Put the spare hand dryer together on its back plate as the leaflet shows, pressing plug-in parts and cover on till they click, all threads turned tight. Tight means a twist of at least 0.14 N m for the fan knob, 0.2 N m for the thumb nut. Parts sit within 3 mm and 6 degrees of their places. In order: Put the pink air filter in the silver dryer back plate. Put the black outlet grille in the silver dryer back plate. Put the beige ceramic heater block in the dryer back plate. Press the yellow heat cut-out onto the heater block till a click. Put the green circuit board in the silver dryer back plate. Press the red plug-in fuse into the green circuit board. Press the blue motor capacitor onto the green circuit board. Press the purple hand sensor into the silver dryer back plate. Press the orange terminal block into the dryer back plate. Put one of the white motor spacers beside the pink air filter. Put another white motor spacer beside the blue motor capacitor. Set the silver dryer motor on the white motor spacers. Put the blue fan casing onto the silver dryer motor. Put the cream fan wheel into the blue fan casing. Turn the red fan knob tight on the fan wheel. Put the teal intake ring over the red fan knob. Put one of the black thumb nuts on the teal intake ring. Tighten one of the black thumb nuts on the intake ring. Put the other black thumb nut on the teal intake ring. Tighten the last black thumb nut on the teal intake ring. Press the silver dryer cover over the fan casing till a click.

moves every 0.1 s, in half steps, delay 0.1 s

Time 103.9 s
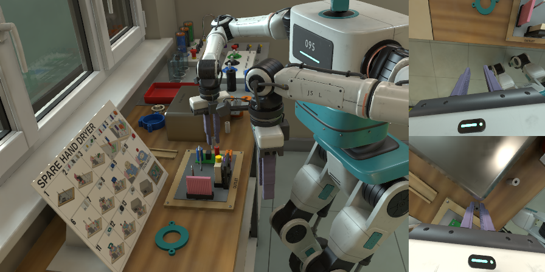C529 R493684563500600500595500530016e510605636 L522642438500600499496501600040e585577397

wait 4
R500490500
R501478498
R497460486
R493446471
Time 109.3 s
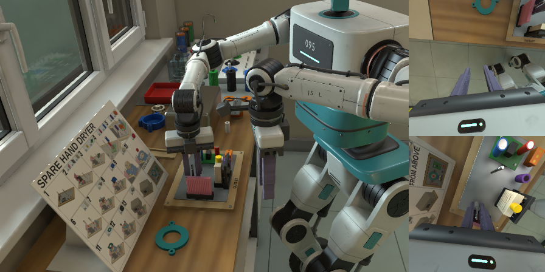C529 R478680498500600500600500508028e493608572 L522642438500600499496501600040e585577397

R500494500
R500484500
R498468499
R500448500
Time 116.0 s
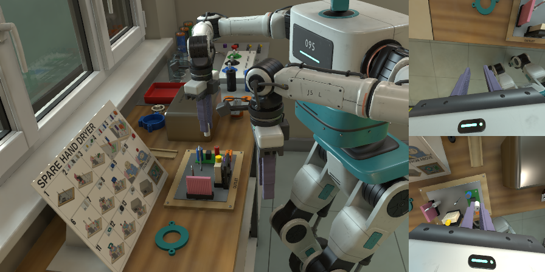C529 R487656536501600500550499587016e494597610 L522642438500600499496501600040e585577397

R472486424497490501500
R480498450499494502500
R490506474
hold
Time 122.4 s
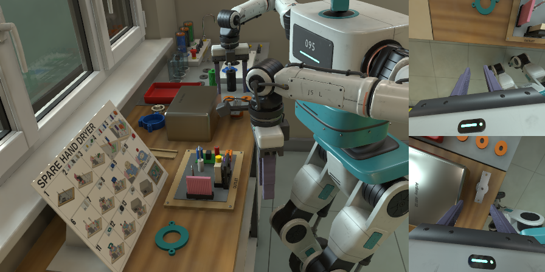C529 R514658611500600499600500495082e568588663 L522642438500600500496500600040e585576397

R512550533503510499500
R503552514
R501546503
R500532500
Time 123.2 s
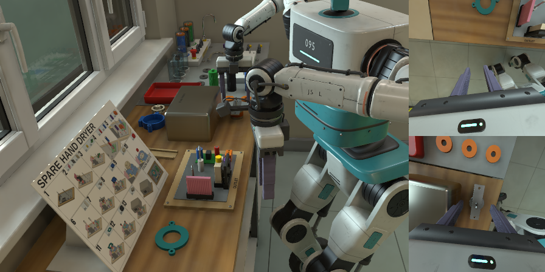C529 R517673619500600500599500486082e575585663 L522642438500600499496501600040e585576397

hold
R500504500
R500512500
R500522500
R498530499
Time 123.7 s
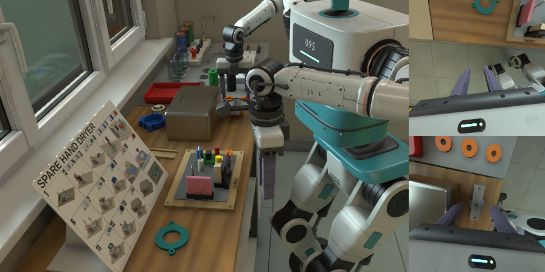C529 R517675619500600500599500486082e574585663 L522642438500600499496501600040e585576397

R500534500
R500536500e487510501
R500532500e488508501
R498522499
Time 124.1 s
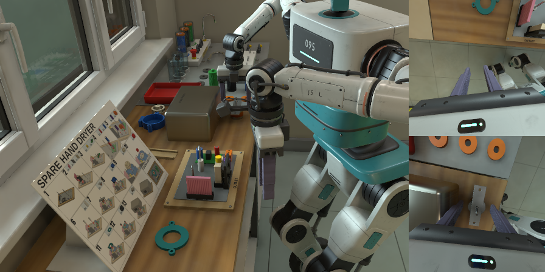C529 R517682619500600500599500486082e571586663 L522642438500600499496501600040e585576397

R500514500
hold
hold
R500500500500502500460
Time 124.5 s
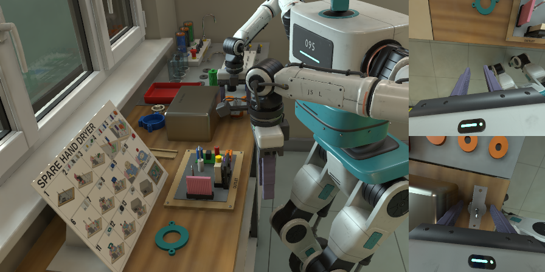C529 R517685619500600500599500486082e569586663 L522642438500600499496501600040e585576397

hold
hold
hold
hold
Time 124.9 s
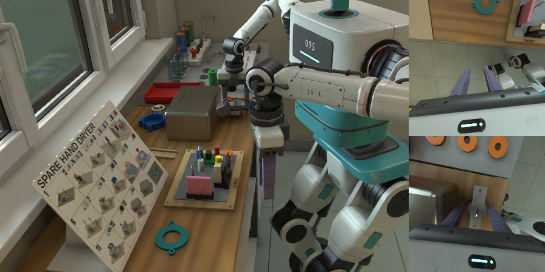C529 R517685619500600500599500485052e569586663 L522642438500600499496501600040e585576397

hold
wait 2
R500490500
R499476497
R494456484
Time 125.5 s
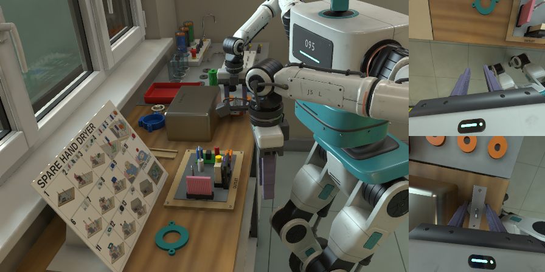C529 R517683619500600500599500485052e570586663 L522642438500600499496501600040e585576397

R488440467
R480436441
R473440421
R470442413
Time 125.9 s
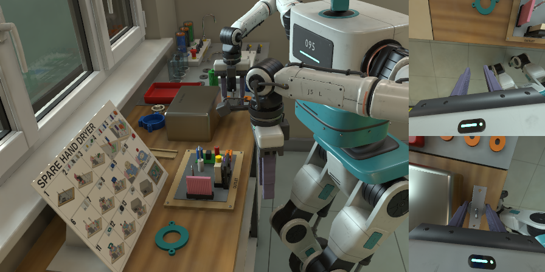C529 R513670607500600500599500485052e561589663 L522642438500600499496501600040e585576397

R469442410
R468446408499502502500
R469454406
R466468402
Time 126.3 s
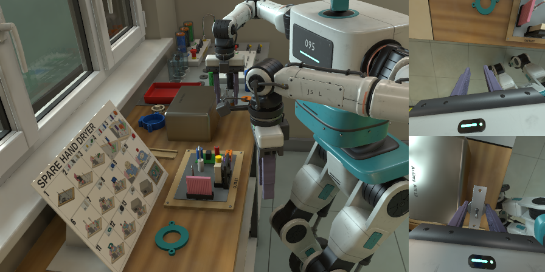C529 R506659587500600500599500484052e535593656 L522642438500600499496501600040e585576397

R465480400e383504429
R465488395e390498417
R465492395
R465492395497502501500
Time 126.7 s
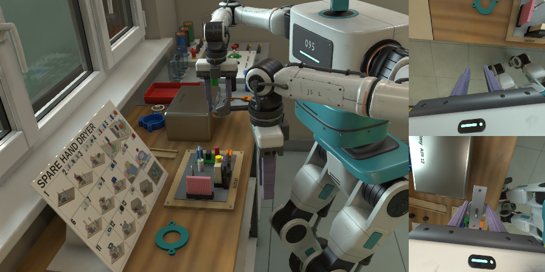C529 R498656565500600501599500484052e510594638 L522642438500600499496501600040e585576397

R465492395
R465492395
R463492394
R463492394
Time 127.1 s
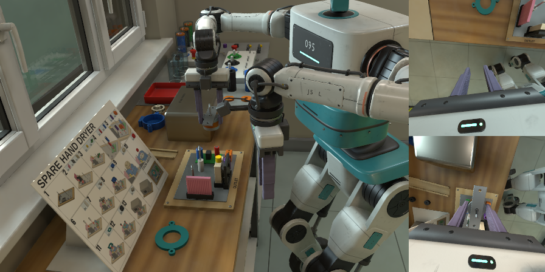C529 R491655542500600500598500483052e496594616 L522642438500600499496501600040e585576397

R462494396
R463502399499502502500
R467512405
R473532423497500501500
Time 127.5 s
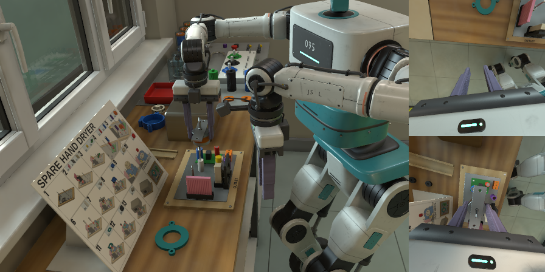C529 R483656519500600501598500482052e491595594 L522642438500600499496501600040e585576397

R478548445
R487544470
R493528486
R495512496
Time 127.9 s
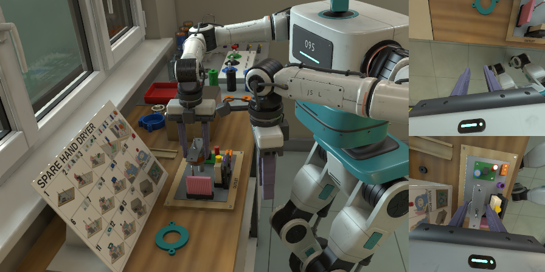C529 R480665511500600500598500482052e490599586 L522642438500600499496501600040e585576397

hold
R499498502
hold
hold
R502500501
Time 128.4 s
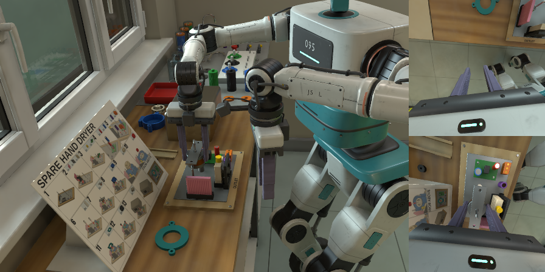C529 R480666511500600499598500482052e490599586 L522642438500600499496501600040e585576397

R502504501e500496500
R502508501e500498500
R500510500e500502500
R501510503
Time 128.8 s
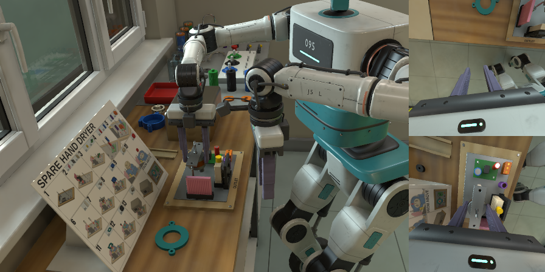C529 R480668511500600499598500482052e491599586 L522642438500600499496501600040e585576397

R499506502
R500502500
hold
hold
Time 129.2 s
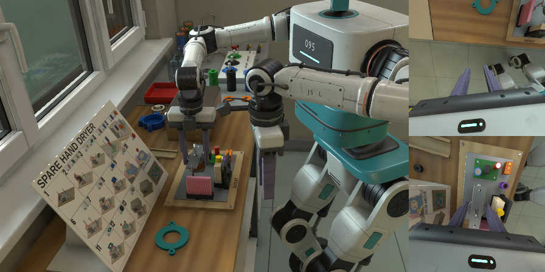C529 R480670511500600499598500482052e491600586 L522642438500600499496501600040e585576397

R500506500
R500516500
R500530500
R500536500
